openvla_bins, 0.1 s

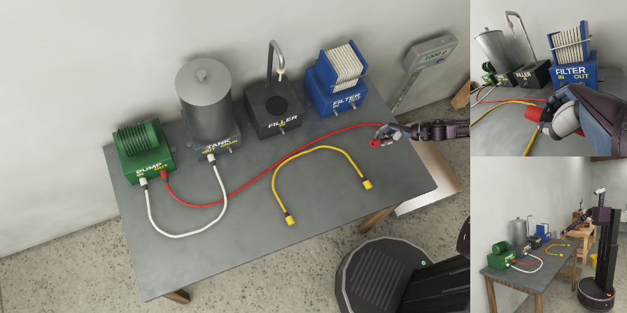R 546 -59 1501, -71 62 33, -49 -78 40, 16, tips 13 24 104, 20 55 105, 5 50 105, -9 36 47, -18 35 43. Base. Camera 1488, -3 -41 -91

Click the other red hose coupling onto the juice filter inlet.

123 121 131 118 133 145 3 128 127 128 128 128 128 128 129 128 128 128 128 128 128 128 128 128 128
